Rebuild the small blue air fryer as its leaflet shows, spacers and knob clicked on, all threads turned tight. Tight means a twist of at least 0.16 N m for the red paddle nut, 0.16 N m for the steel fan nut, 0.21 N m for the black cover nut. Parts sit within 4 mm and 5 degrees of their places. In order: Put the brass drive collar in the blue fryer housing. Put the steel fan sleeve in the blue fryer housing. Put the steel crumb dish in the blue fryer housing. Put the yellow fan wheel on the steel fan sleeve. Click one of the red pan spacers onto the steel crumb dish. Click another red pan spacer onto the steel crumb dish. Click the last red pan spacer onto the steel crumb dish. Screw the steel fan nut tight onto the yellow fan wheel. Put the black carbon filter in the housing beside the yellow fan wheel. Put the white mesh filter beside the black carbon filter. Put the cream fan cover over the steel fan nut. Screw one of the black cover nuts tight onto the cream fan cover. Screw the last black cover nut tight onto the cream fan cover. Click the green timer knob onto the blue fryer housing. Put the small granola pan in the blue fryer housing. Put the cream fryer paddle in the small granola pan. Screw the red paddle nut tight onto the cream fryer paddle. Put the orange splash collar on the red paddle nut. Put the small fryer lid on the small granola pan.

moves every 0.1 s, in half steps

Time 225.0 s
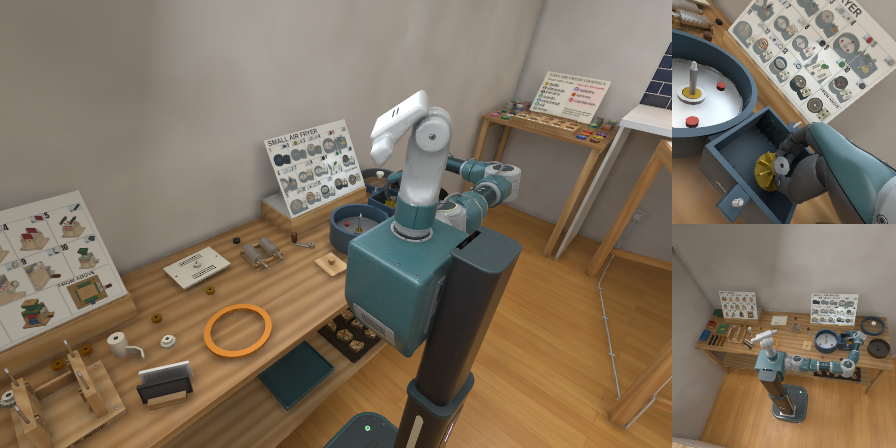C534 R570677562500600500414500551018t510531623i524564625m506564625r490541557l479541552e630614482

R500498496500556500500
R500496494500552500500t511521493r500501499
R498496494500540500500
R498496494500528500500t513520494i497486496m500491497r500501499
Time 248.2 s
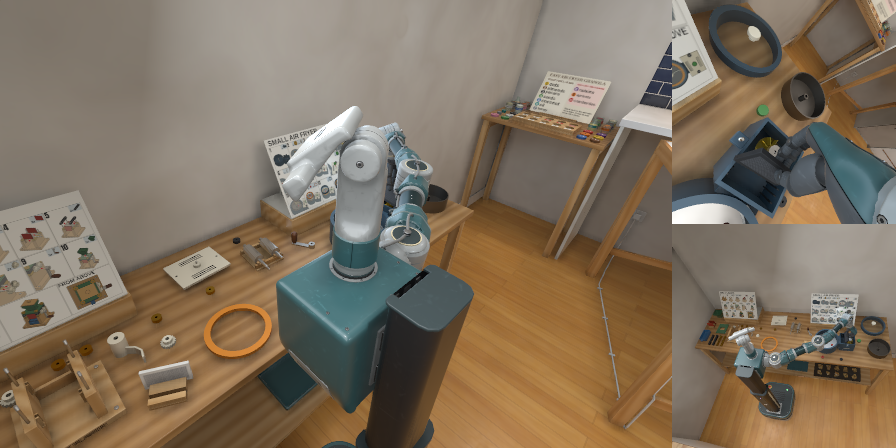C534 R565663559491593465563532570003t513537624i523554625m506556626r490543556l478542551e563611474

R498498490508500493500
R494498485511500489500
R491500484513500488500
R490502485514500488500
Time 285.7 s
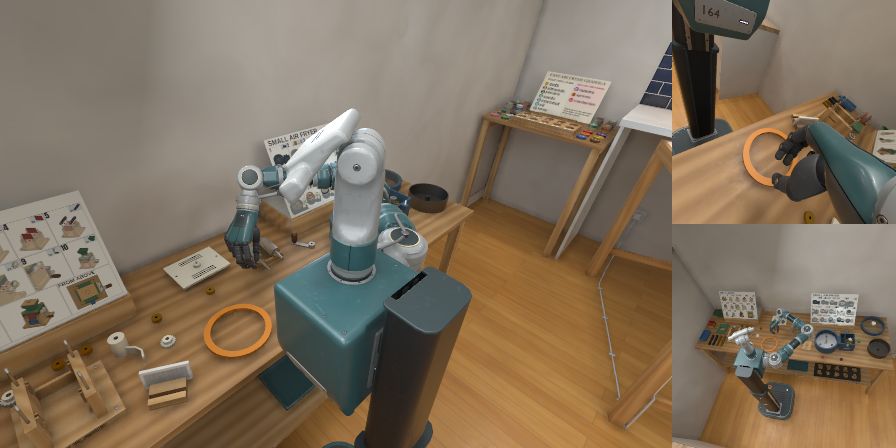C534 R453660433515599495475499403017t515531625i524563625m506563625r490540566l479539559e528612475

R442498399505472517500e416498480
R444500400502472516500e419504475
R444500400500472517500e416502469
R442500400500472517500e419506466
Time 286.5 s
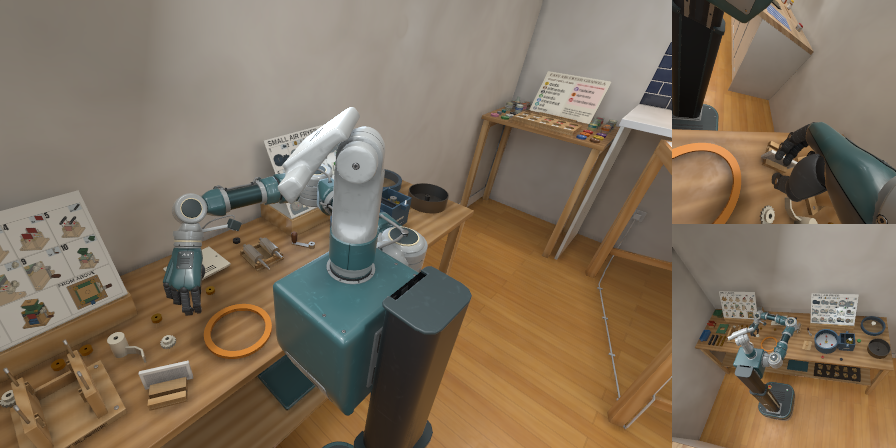C534 R428661392493600499516500401017t515531625i524563625m506563625r490540566l479539559e492612459

R446514403498480512500
R449532411498482512500
R455554421497484510500
R470568447499490507500e466542458
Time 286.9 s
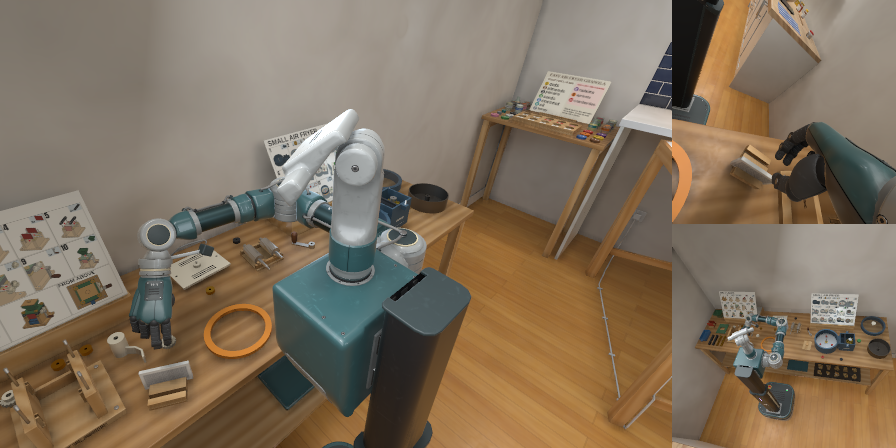C534 R417667374486599495529500404017t515531625i524563625m506563625r490540566l479539559e478618446

R485572474500496504500e484538476
R497562493e496534491
R502546499e501526497
R502524499
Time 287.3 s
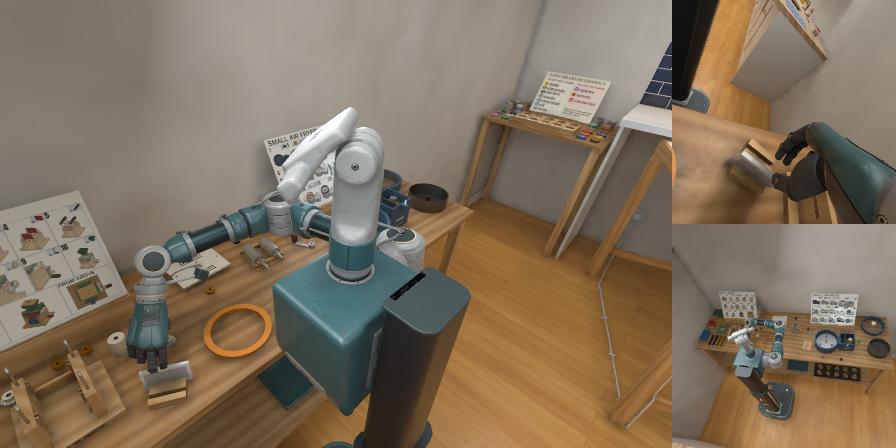C534 R414680370485599495531500405017t515531625i524563625m506563625r490540566l479539559e476624443

hold
hold
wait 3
R503500501
hold
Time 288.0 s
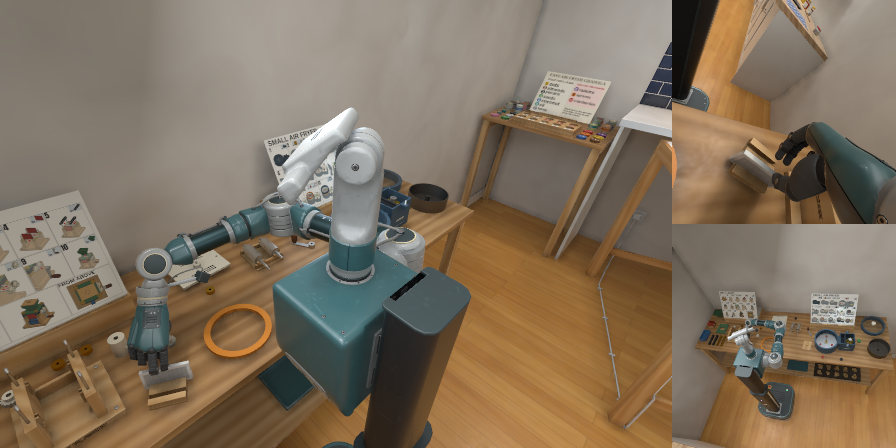C534 R414681371484599495531500405017t515531625i524563625m506563625r490540566l479539559e476625443

hold
hold
R503518501500498500500
R503536503e506532500
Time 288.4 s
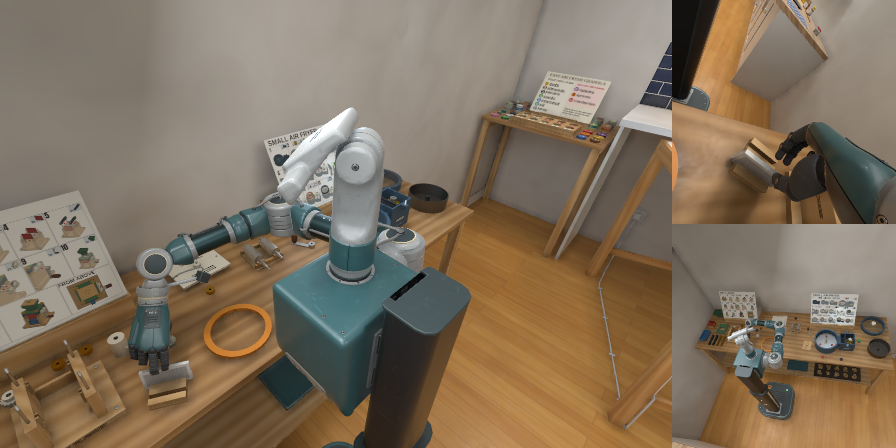C534 R415682371484599495531500405017t515531625i524563625m506563625r490540566l479539559e476626443

R503540503e505542496
R502530499e505534496
R501516497e503520497
R501506497
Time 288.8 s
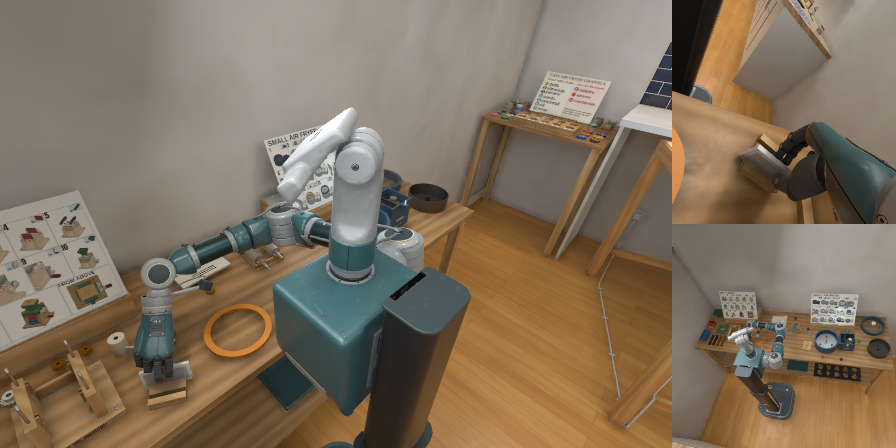C534 R415689371484599495532500405017t515531625i524563625m506563625r490540566l479539559e477632442

hold
hold
Rt500506500i500496500m500495500
hold
Rt500506500i500496500m500495500
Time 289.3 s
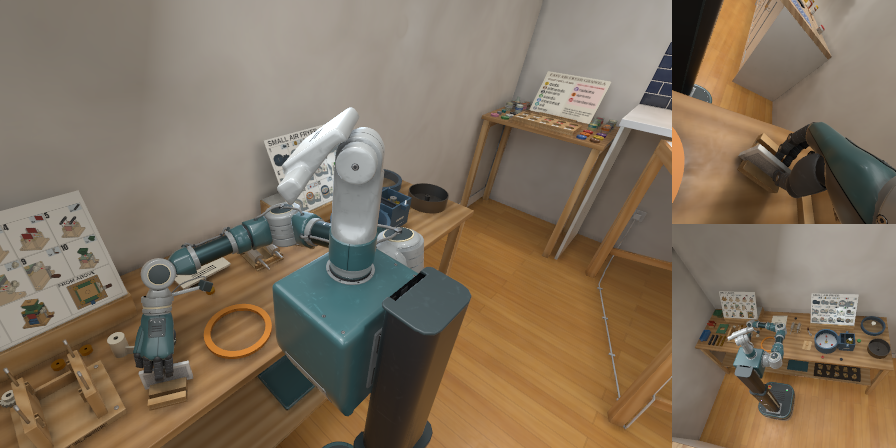C534 R415689371484599495532500405009t515536625i524560625m506559625r490540566l479539559e477633442

Rt500505500i500496500m500495500
Rt500505500i500496500m500495500
Rt500500499i500496500m500500499
Rt501505498i499499499m500498498
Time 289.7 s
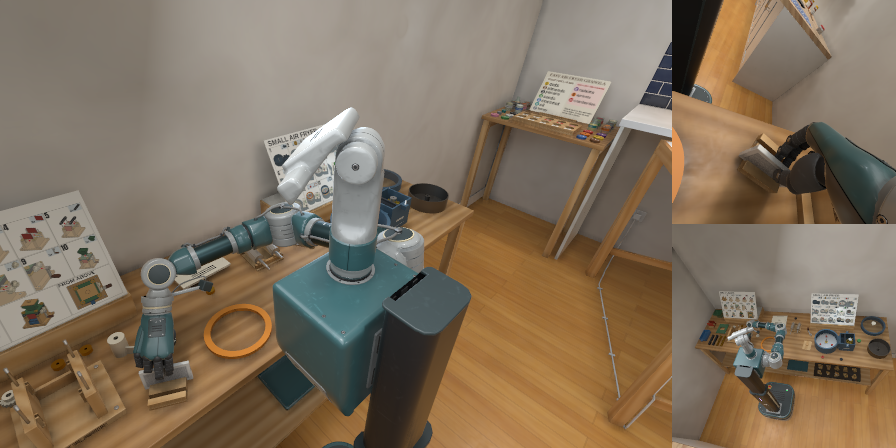C534 R415689371484599495532500405006t515536625i524557626m506557626r490540566l479539559e477632442

Rt501512496i499497499m499495498r500500498l500500499
Rt502519494i498495498m499492497r500500497l501500497
Rt502519493i498492497m499491496
R502490499r500500497
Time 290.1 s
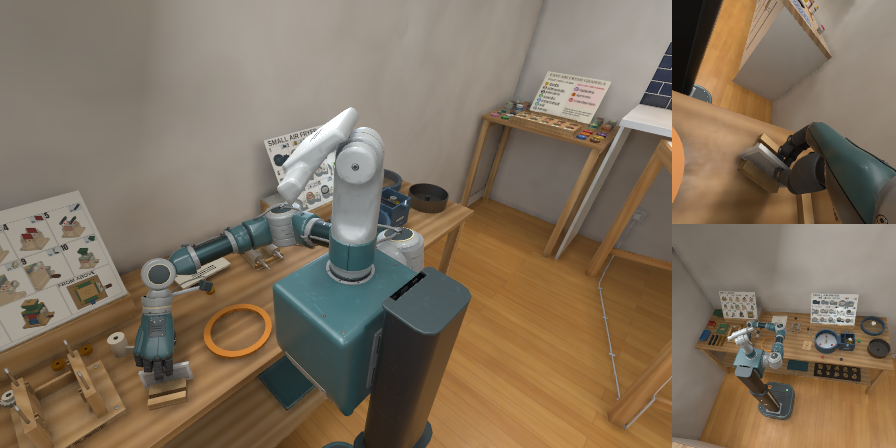C534 R415689371484599495532500405003t515539624i523557625m506557625r490540563l479539557e477633442

R502472499t502517494m500490496r500500497l501500498
R501446497l500500498
R501420497r500500497l500500498
R501402497l500500498e499446509
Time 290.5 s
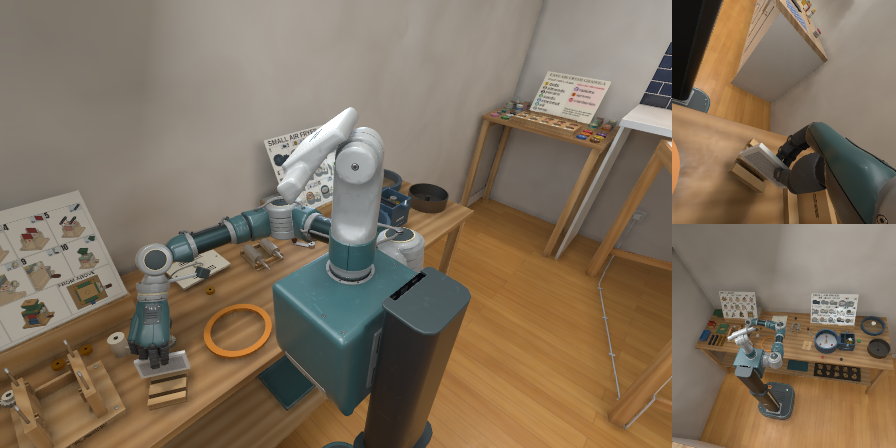C534 R415676371484599495532500405003t515539625i523557625m507556626r490540560l479539554e476628443

R504392498500502500500r500501497l500501498e499436509
R512394508500510500500e513440521
R527402528501520502500
R542422550503530501500t501517493m499491495r499501499l500501498
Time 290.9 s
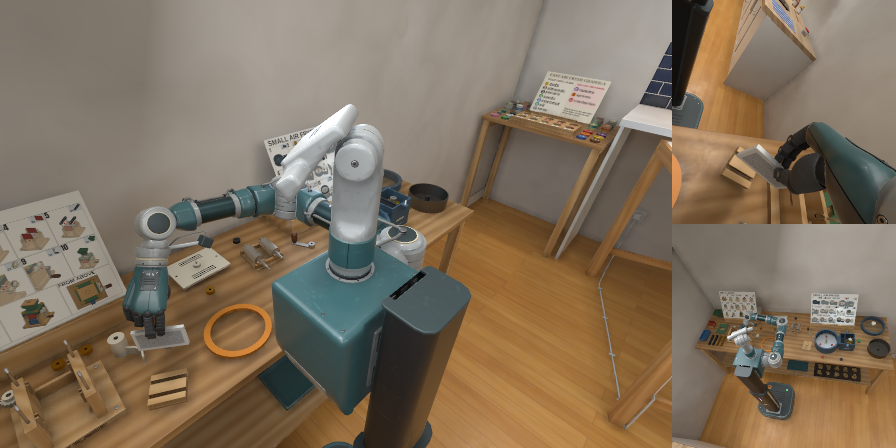C534 R418655375483598497522501402003t515539625i523557625m507556626r490541558l479540553e479615448

R556448564503536501500e576460571
R561470570503538501500e587466571
R561486570502538499500r500501499l500501499e591480565
R555494566502538499500e589484555
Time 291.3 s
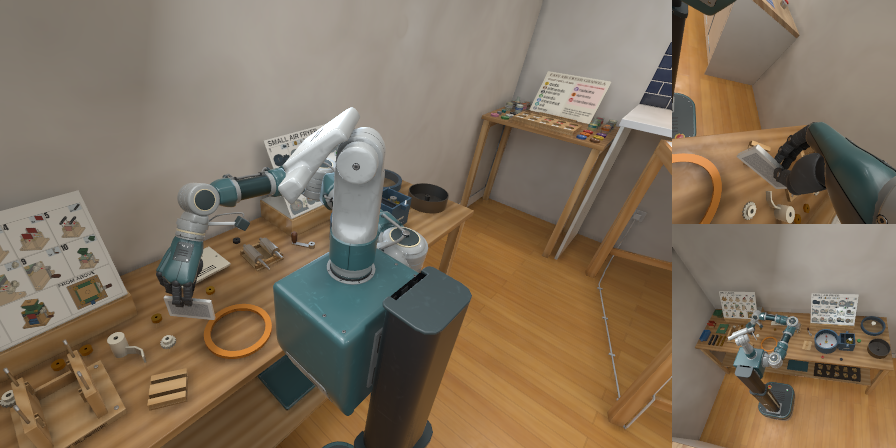C534 R430649391482598504494503400003t515539624i523557625m507556625r490542556l478542551e497608462

R553500563502538499500e590488547
R550500560504538498500e590486541
R549500556504536498500e587486534
R546500555504536498500
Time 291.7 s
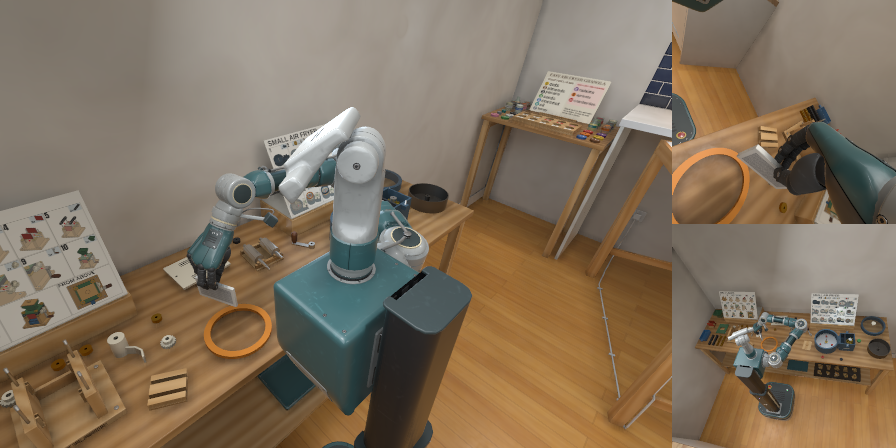C534 R441649404484598510468505406003t515539624i523557625m507556625r490542556l478542551e516605471

R545500553504538498500
R543500552504538498500
R542500550504538498500
R541500548504538498500
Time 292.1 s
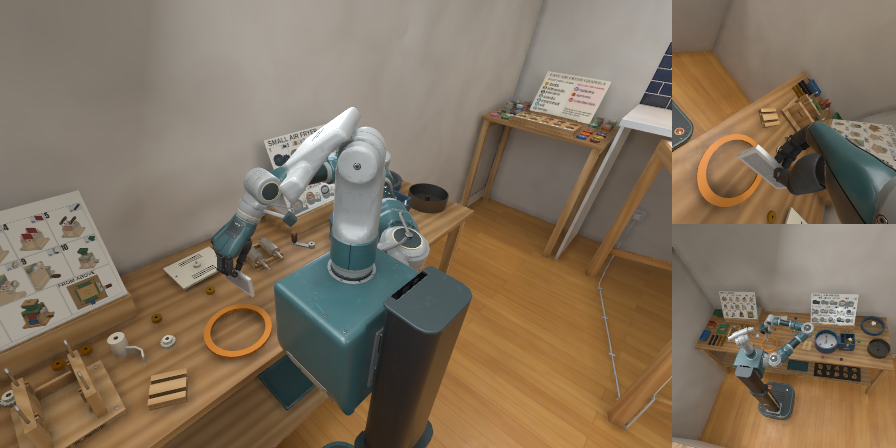C534 R451649416489598516443507418003t515539624i523557625m507556625r490542556l478542551e532603475

R541498548504538498500e575488504
R539498549504536498500e572492501
R538498547504536498500e568494498
R538500545503538497500
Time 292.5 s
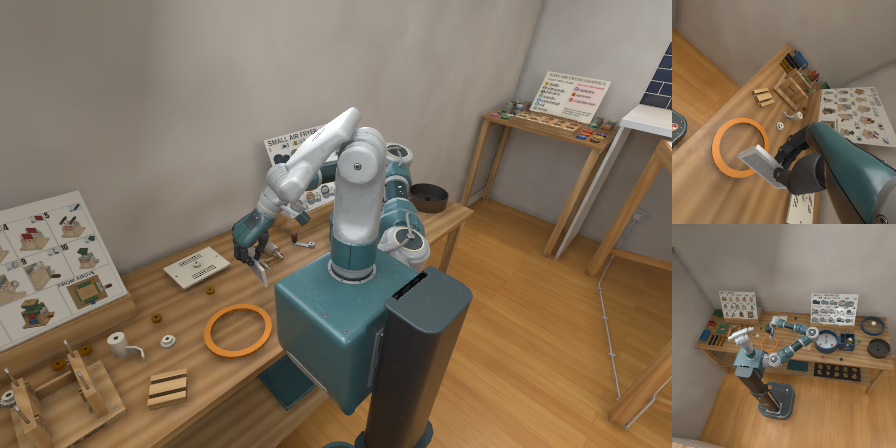C534 R459649427495598520423509437003t515539624i523557625m507556625r490542556l478542551e547601475

R538500545503538497500
R538500545503538497500
R536498546503538497500t500517494i499493498r500501500
R536498546501538497500
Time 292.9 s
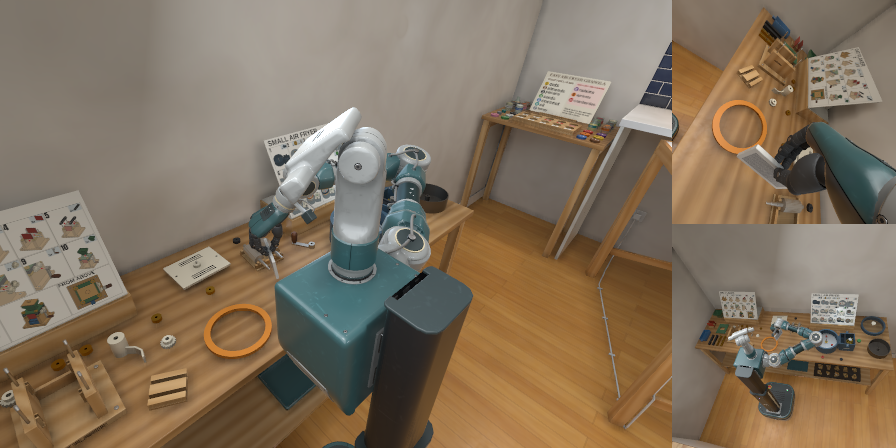C534 R467649437503597522409512461003t515539624i523557625m507556625r490543556l478542551e559602474

R535500544501538497500
R537500543503538497500
R537500543503538497500
R535498544503538497500
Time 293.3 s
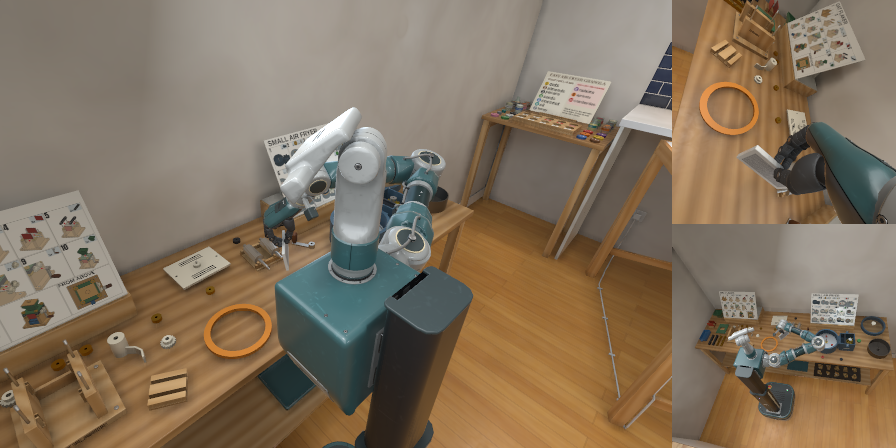C534 R475650447511597521402514488003t515539625i523557625m507556625r490543556l478542551e568603471

R535498544501536497500
R535498544501536497500e542502485
R535500544501538497500
R535500544500538496500
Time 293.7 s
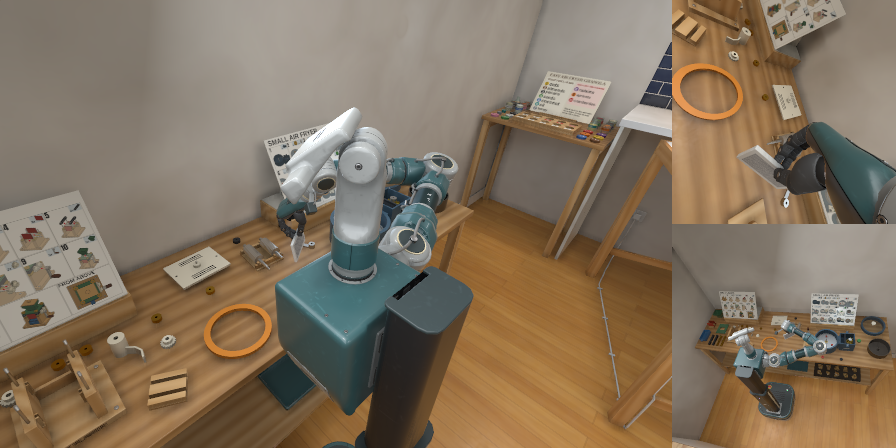C534 R483649457518597517402515515003t515539625i523557625m507556625r490543556l478542551e576604469

R535500544500538496500
R535498544500538496500
R535498544501538497500
R535498544501538497500
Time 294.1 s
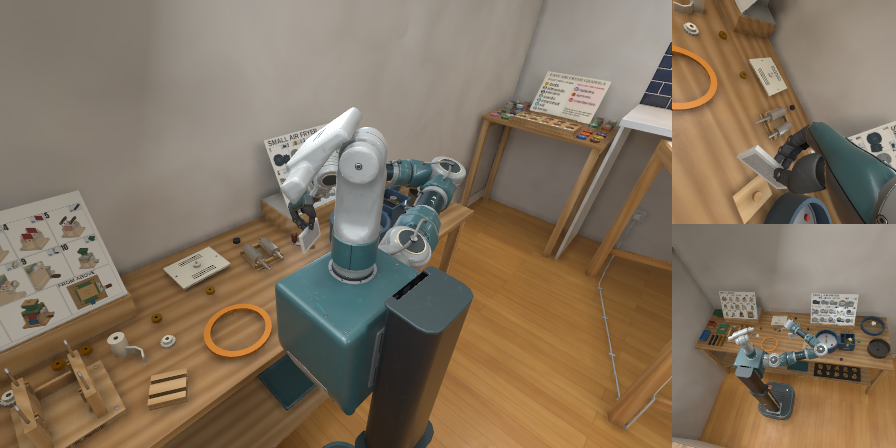C534 R491649466524596511411518541003t515539625i523557625m507556625r490543556l478542551e581606466

R536498546500538496500
R536498546500538496500
R536500546498538496500
R536500546499538498500
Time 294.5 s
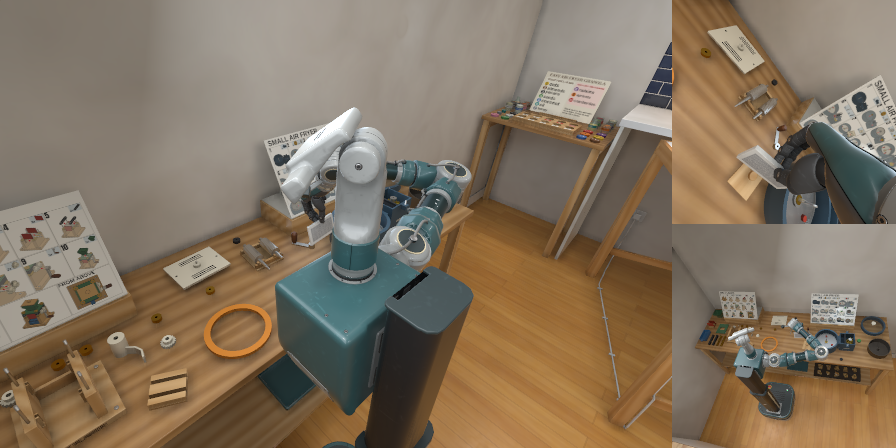C534 R499650476529596502426520564003t515539625i523557625m507556625r490543556l478542551e585608465

R538498545499536498500
R538498547498536496500
R538498547498538496500
R538498547499538498500
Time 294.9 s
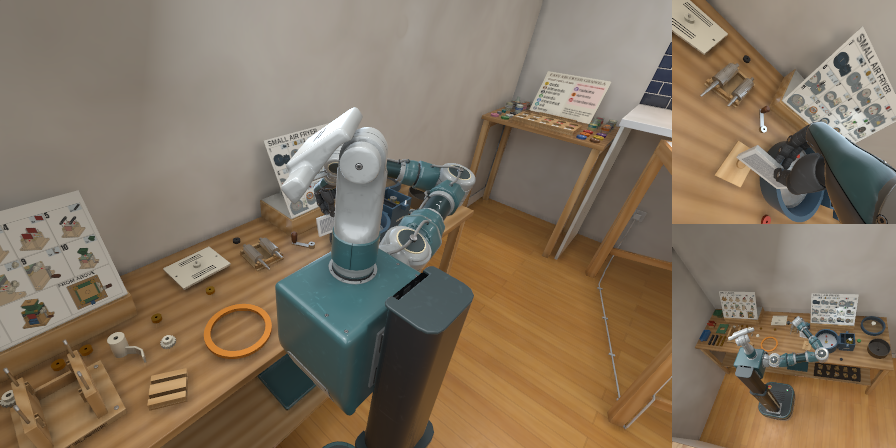C534 R507649487530595493447523582003t515539625i523557625m507556625r490543556l478542551e587609463

R538498547499538498500
R539498549498538496500
R540498551498538496500
R542500550499536498500
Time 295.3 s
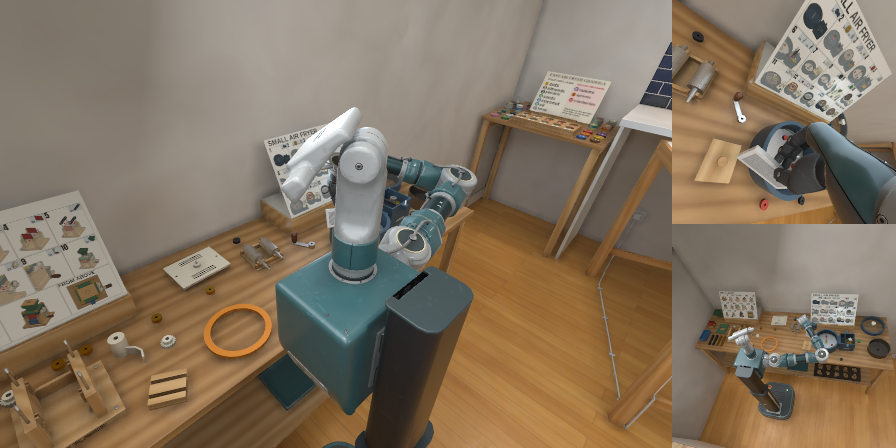C534 R515649497528594483472525593003t515539625i523557625m507556625r490543556l478542551e588610463

R542500550497536499500e505498496
R544498551497538499500e503492497
R545496553499538498500e500496500
R546498555499538498500
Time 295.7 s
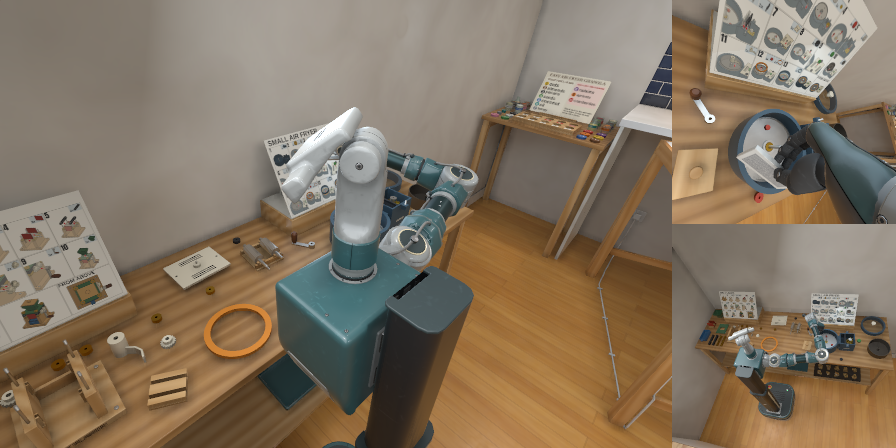C534 R525649509523594475498527596003t515539625i523557625m507556625r490543556l478542551e589609462

R546500555497538499500
R547498557498538501500
R549498558498538501500
R553498561497536499500
